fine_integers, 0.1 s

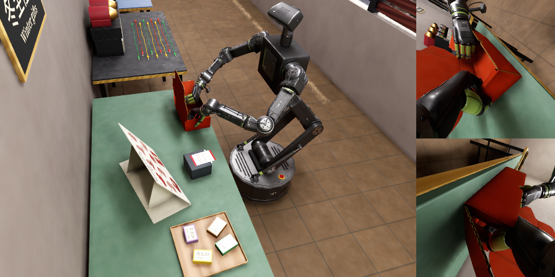R 589 -109 47, 92 -4 -38, -3 99 -15, 0, tips 16 39 124, 21 52 126, 4 51 124, -13 46 120, -28 49 110. L 563 109 41, 39 6 -92, -7 100 4, 5, tips 15 -37 123, 21 -58 124, 4 -57 123, -13 -57 122, -27 -56 109. Base. Camera 867 1430 1198, -20 -70 -68, -97 25 3
58903,-10915,4740,-1267,19609,-1352,0,1553,3916,12432,2116,5208,12599,362,5096,12418,-1257,4636,12004,-2786,4920,10964,56297,10898,4114,-817,27373,741,548,1499,-3686,12324,2056,-5765,12429,385,-5702,12349,-1259,-5686,12153,-2713,-5647,10885,0,0,0

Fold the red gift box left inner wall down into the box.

58881,-10870,4016,-1313,19637,-1457,0,1809,7329,10671,1766,2310,10991,363,5069,12408,-1180,4462,11932,-2778,4916,10964,56202,10703,4100,-608,26022,11,0,1499,-4286,12224,2056,-5865,12529,385,-5502,12249,-1246,-5410,12056,-2701,-5616,10877,14,4,1
